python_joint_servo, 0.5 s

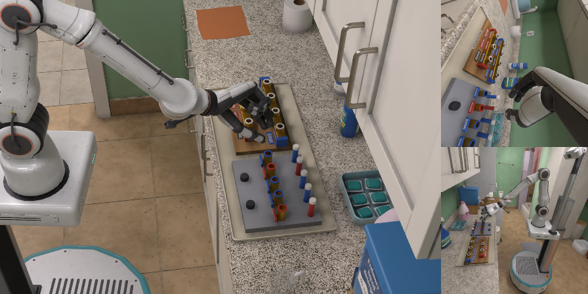R joints -4 6 131 -52 -31 -5, 655 119 185, 71 -16 -68, 30 95 9, 30, tips 21 41 177, 33 92 177, 9 92 178, -14 57 94, -30 56 85. Torso joints 580. Camera 586 -1113 1352, -2 71 -71, 100 3 0
arm.servo_j([-0.072, 0.100, 2.279, -0.911, -0.536, -0.093])
arm.gripper.move(0.030)
arm.move_thumb(0.021, 0.041, 0.177)
arm.move_index(0.033, 0.092, 0.177)
arm.move_middle(0.009, 0.092, 0.178)
arm.move_ring(-0.014, 0.057, 0.094)
arm.move_little(-0.030, 0.056, 0.085)
torso.move(0.580)

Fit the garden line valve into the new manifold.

arm.servo_j([-0.069, 0.144, 2.285, -0.848, -0.611, -0.176])
arm.move_thumb(0.021, 0.041, 0.176)
arm.move_little(-0.030, 0.056, 0.084)
